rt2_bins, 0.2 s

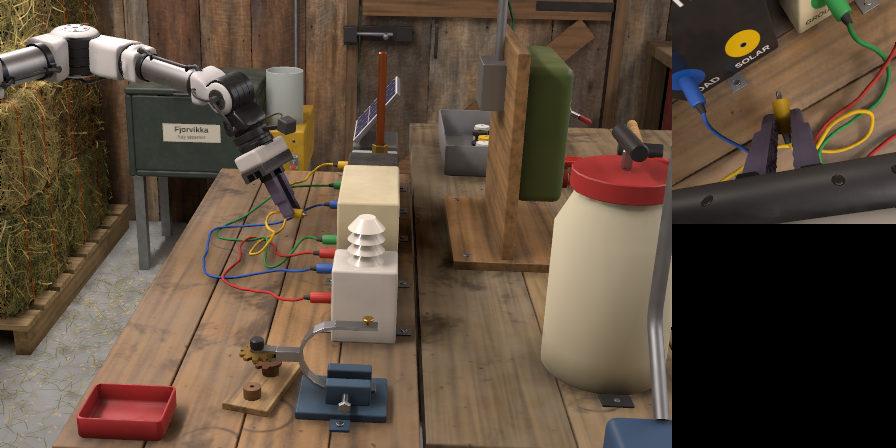R 817 107 65, 47 -18 -86, -36 -93 0, 14. Camera 917 -1412 605, -1 94 -35, 100 2 1

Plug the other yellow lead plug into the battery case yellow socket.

0 149 130 125 127 128 165 254
